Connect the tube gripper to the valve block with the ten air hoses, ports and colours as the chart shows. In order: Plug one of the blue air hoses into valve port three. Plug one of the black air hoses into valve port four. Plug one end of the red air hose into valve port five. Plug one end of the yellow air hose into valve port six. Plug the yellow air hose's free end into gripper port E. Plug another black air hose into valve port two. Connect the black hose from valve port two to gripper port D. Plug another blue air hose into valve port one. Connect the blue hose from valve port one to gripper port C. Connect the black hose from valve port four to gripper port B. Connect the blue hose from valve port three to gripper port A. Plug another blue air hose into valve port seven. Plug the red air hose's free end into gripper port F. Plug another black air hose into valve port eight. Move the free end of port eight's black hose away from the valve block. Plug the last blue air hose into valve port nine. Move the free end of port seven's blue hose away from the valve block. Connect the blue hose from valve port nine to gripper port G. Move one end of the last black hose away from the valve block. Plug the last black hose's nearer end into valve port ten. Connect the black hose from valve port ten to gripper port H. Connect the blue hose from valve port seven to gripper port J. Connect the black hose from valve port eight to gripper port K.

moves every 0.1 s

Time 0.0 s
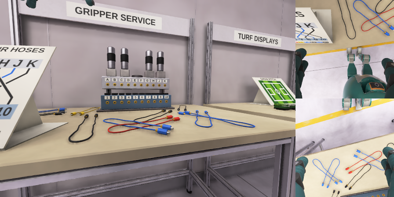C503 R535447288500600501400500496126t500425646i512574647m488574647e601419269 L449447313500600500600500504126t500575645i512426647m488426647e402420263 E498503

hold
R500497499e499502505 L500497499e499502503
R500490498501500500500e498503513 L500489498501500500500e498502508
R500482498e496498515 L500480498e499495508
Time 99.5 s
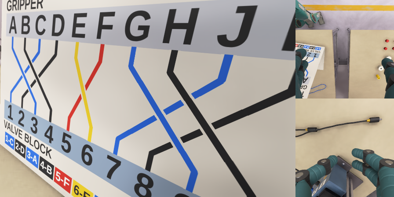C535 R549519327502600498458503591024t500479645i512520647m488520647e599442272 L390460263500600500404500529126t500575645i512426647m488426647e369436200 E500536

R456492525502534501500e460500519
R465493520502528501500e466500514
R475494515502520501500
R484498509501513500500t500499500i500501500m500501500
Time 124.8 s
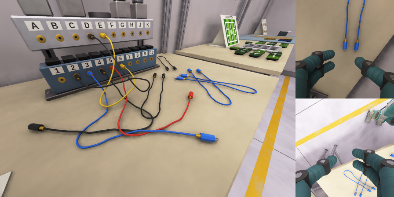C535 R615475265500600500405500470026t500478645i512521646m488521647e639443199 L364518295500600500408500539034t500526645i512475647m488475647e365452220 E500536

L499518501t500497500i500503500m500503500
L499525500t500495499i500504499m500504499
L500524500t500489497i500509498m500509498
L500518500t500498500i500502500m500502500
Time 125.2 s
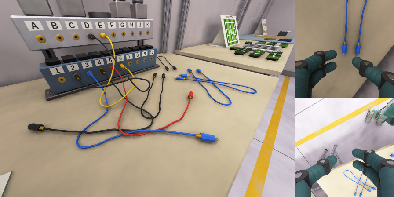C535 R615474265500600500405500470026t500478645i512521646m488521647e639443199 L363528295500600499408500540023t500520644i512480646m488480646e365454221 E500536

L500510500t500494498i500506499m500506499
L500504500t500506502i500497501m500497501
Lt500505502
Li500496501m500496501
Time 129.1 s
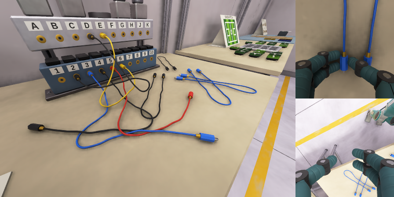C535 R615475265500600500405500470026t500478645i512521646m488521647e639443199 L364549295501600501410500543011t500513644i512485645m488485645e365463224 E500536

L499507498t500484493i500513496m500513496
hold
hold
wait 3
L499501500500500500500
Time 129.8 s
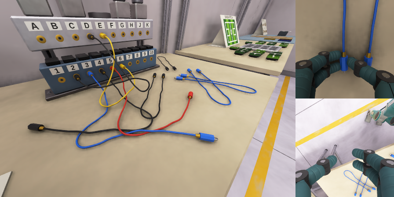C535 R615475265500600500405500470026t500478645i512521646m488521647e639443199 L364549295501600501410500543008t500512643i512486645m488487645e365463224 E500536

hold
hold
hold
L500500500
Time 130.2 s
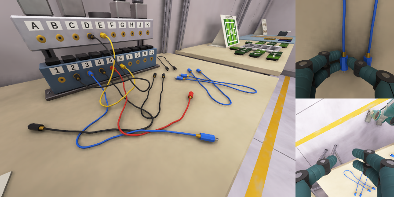C535 R615474265500600500405500470026t500478645i512521646m488521647e639443199 L364548295501600501410500543008t500512643i512486645m488487645e365463224 E500536

hold
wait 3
Lt500493497i500506498m500506498
Lt500499500i500501500m500501500
Lt500501500i500499500m500499500
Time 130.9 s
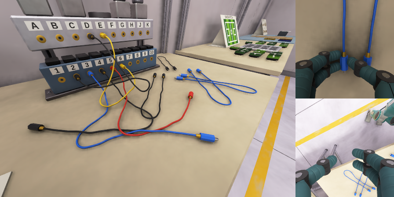C535 R615474265500600500405500470026t500478645i512521646m488521647e639443199 L364548295501600501410500543009t500513644i512486645m488487645e365463224 E500536

Lt500501500i500498500m500498500
Lt500500499
hold
hold
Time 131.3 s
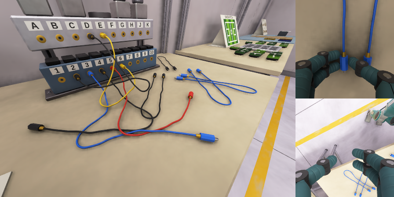C535 R615474265500600500405500470026t500478645i512521646m488521647e639443199 L364548295501600501410500543012t500514644i512484645m488485645e365463224 E500536

hold
L500499500t500501500i500499500m500499500
L500497500499500501500
L501490502t500502500i500497500m500497500
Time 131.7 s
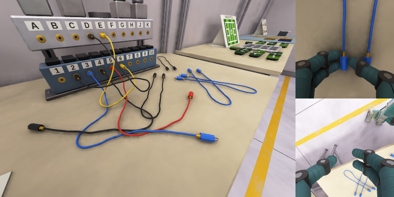C535 R615474265500600500405500470026t500478645i512521646m488521647e639443199 L364548295500600501410500543014t500515644i512483645m488484645e365463224 E500536

L502481505499501500500t500504501
L502478505499500500500t500506502i500497501m500496501
L502482503499500501500t500506502i500497501
L501489502t500504501m500497501
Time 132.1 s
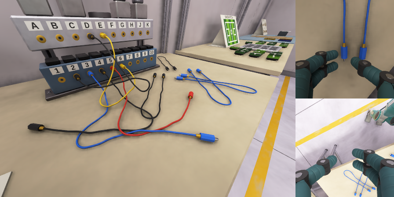C535 R615474265500600500405500470026t500478645i512521646m488521647e639443199 L365539297500600499410500543022t500520645i512480646m488480646e365460225 E500536

L500495501
Lt500501500
Lt500501500
hold
L500503499500499500500
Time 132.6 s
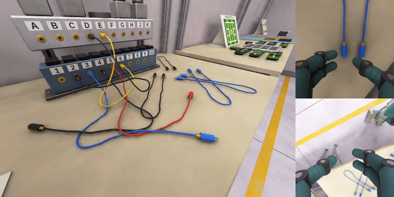C535 R615474265500600500405500470026t500478645i512521646m488521647e639443199 L365538297499600499410500543026t500522645i512479646m488479647e365460225 E500536

L499509497500498500500
L498516495500497499500t500498500i500501500m500502500
L498522494500496499500t500493498i500504499m500505499
L499522495500496500500t500498500i500501500m500502500
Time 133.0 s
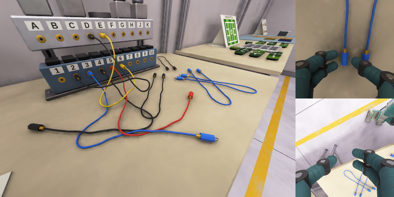C535 R615474265500600500405500470026t500478645i512521646m488521647e639443199 L364546295500600499408501539020t500519645i512481646m488482646e365462224 E500536

L500518497t500492497i500506498m500506498
L500511500t500499500i500501500m500501500
L500506500t500493498i500505499m500505499
Lt500493498i500505499m500506499
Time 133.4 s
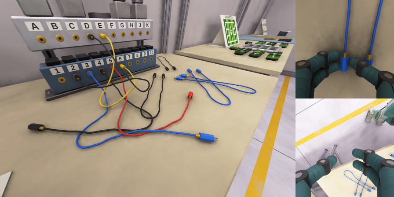C535 R615475265500600500405500470026t500478645i512521646m488521647e639443199 L364549295500600500407500538012t500514643i512484645m488485645e365464225 E500536

Lt500488495i500510497m500510497
Lt500487495i500511497m500511497
Lt500488495m500511497
Lt500488495i500510497m500511497
hold
Lm500511497
Lt500487495
hold
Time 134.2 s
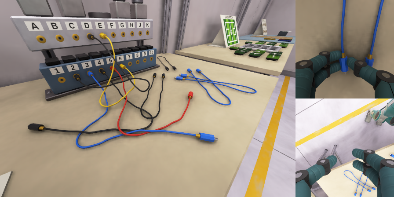C535 R615475265500600500405500470026t500478645i512521646m488521647e639443199 L364549295500600500407500538007t500511643i512487645m488487645e365464225 E500536

hold
L499497499t500487494i500511496m500512496
L500488499
L505473501500498500500t500489495i500510497m500511497
L511462502500495500500t500492497i500507498m500508498
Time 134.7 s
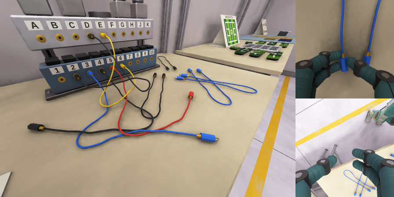C535 R615474265500600500405500470026t500478645i512521646m488521647e639443199 L365543295500600499407501537007t500511643i512487645m488487645e365461223 E500536

L522458503500489500500i500508498
L533460503500484499500t500491496m500509497
L542466505500482499500t500489496i500509497m500510497
L548474506500481499500m500510496
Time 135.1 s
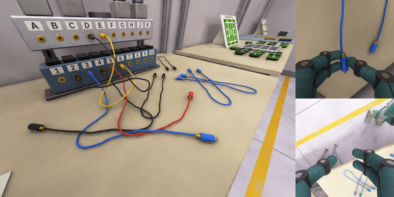C535 R615474265500600500405500470026t500478645i512521646m488521647e639443199 L378525296501600500401501516007t500512644i512487646m488487646e365456223 E500536

L554483506500480498500t500490496m500510497e504499514
L556491506500480498500
L556497507500481499500
L556501507501482499500t500489495m500510496
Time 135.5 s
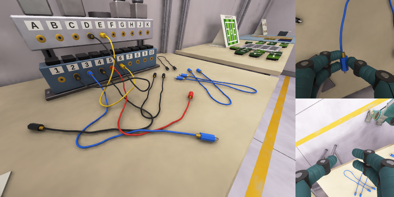C535 R615474265500600500405500470026t500478645i512521646m488521647e639443199 L403520299503600501401503487007t500512644i512487646m488487646e368457231 E500536

L557504507501482499500t500488495i500510497m500511496
L557506506501482498500t500489495i500509497m500510496
L557507506501483498500t500488495i500510496m500511496
L553507507501484499500
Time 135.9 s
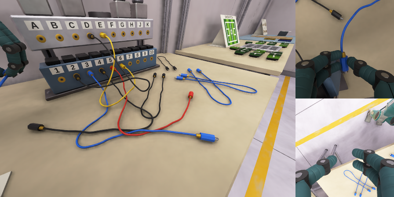C535 R615474265500600500405500470026t500478645i512521646m488521647e639443199 L428522302505600503408505461007t500512644i512488646m488487646e374464246 E500536

L543510509501486499500t500489495i500509496e520511529
L530515511501489499500
L512520515501492499500
L499524517500496499500
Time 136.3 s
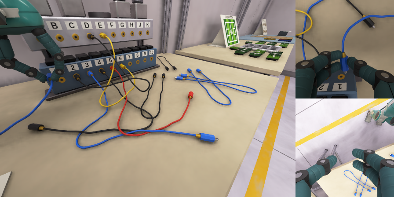C535 R615474265500600500405500470026t500478645i512521646m488521647e639443199 L442529307505600504416506446007t500512644i512488646m488488646e381470256 E500536

L493521514
L493515510
L495508505
L498503502
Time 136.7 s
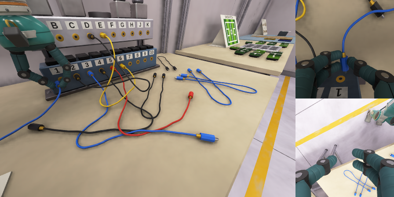C535 R615474265500600500405500470026t500478645i512521646m488521647e639443199 L439536312505600504417507445007t500512644i512488646m488488646e382474257 E500536

hold
hold
hold
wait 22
L501500503
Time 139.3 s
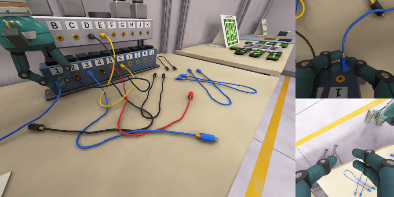C535 R615474265500600500405500470026t500478645i512521646m488521647e639443199 L439536312505600504417507445007t500512644i512488646m488488646e382474257 E500536

L502500505500501500500
L502500506500502500500
L502500507500502500500
L500500506
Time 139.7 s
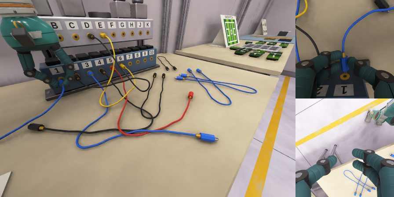C535 R615474265500600500405500470026t500478645i512521646m488521647e639443199 L440536315506600504415507447007t500512644i512488646m488488647e384474259 E500536

L498500505500501500500
L496500504
L496500504
L496500504
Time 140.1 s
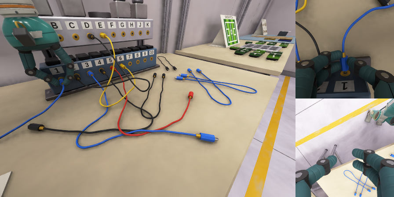C535 R615474265500600500405500470026t500478645i512521646m488521647e639443199 L439536316506600504415507448007t500512644i512488646m488487647e384474259 E500536

L496499505t500488494i500510496
L495499506t500486494i500511496m500513495
L494499506t500484493i500512495m500514494
L492499507t500484492i500513494m500515493
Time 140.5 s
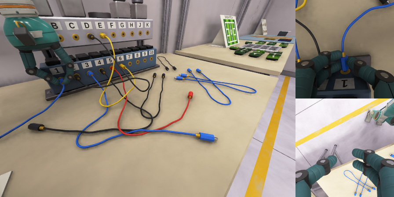C535 R615474265500600500405500470026t500478645i512521646m488521647e639443199 L438536318506600503415507448006t500511644i512488646m488487647e384474259 E500536

L491499508t500484492
L491499510i500514494
L490498510
L491498509
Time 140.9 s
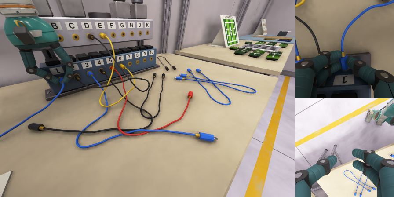C535 R615475265500600500405500470026t500478645i512521646m488521647e639443199 L437535319507600502414507449006t500511644i512487646m488487647e385474260 E500536

L491497508
hold
hold
hold
E508497
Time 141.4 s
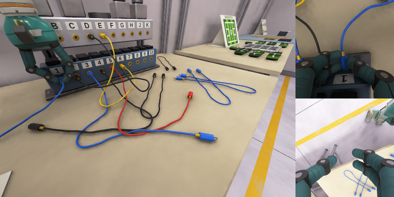C535 R615474264500600500405500470026t500478645i512521646m488521647e639443199 L437535319507600503414507449006t500510644i512487646m488488646e385474260 E500536

E531489
E564478
Lt500487494i500513495m500512495 E597468
Lt500491496i500510496m500509497 E619460
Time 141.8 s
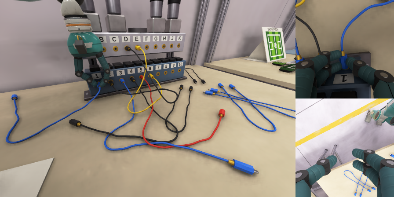C530 R622477230500600500400500499026t500478645i512521646m488521647e626446161 L467538333507600501403507476006t500510644i512486647m488488646e400477292 E517530

E624458
E612462
Lt500494497i500509497m500508497 E585472
Lt500498499i500505498m500504498
